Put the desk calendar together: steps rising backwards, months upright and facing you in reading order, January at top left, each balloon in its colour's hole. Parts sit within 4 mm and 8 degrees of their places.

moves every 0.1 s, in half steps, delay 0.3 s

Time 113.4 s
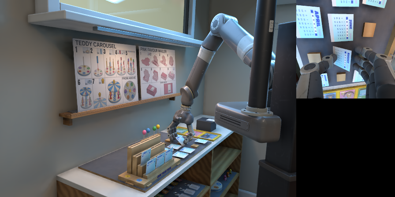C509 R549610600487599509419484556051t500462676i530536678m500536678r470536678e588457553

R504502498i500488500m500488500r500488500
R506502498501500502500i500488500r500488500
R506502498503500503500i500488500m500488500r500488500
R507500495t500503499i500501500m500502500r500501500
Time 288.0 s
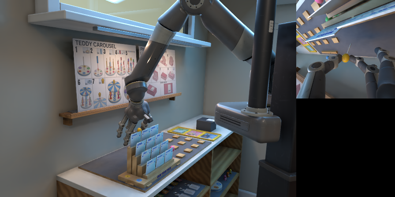C509 R489583539509583555416536460017t500479675i530594676m500519678r470595676e537449471

R454500404507536497500
R452498405510534498500
R448496405510534498500
R447496408509534496500
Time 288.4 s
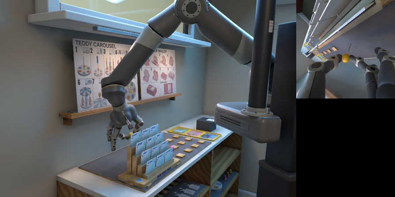C509 R480582518526580554409539487017t500479675i530594676m500519678r470595676e530459461

R461502415510534498500
R479510422507536501500
R508520442503536507500
R533528460498534512500
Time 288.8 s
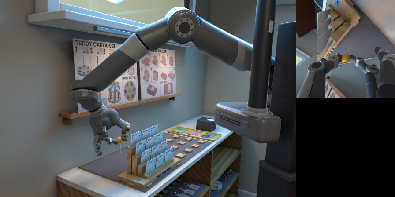C509 R469582497541575552410540514017t500479675i530594676m500519678r470595676e523476453

R551534471497532512500
R554536479496530515500
R539536485496522511500
R521532493498512505500
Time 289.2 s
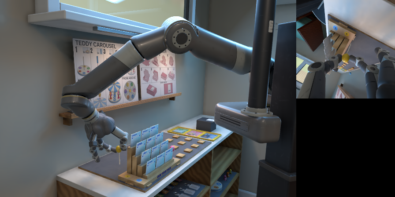C509 R475588486548578540414534537017t500479675i530594676m500519678r470595676e523478452

R508522499
R503508501
R501500502
hold
